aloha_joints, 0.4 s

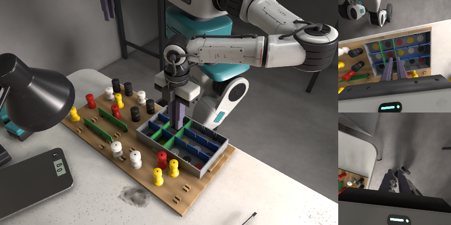R joints 91 69 -72 132 -77 103 -58, 318 -269 210, 0 0 -100, -84 -54 0, 24. L joints 96 80 -105 126 86 -83 65, 342 343 92, 0 0 -100, -33 95 0, 13. Torso joints 303. Base. Camera 637 828 669, -36 -64 -68, -87 49 -1
[1.682, 1.400, -1.827, 2.202, 1.499, -1.441, 1.137, 0.10, 1.586, 1.208, -1.264, 2.312, -1.343, 1.802, -1.011, 0.18, 0.303, 0.000, 0.000, 0.000]

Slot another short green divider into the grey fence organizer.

[1.710, 1.095, -1.824, 2.063, 1.566, -1.427, 0.807, 0.10, 1.587, 1.208, -1.263, 2.312, -1.341, 1.803, -1.010, 0.18, 0.303, 0.000, 0.000, 0.000]
